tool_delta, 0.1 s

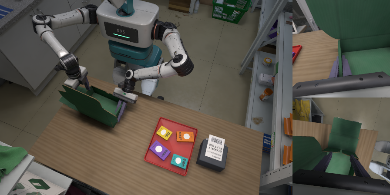R -363 920 623, 0 100 -2, 38 2 92, 74. L -174 984 495, -35 59 -73, -91 -2 42, 10. Base. Camera 1004, -1 84 54, 100 1 0

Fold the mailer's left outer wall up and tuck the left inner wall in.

R501505518498501499502 L487495516507500499490 B500500500
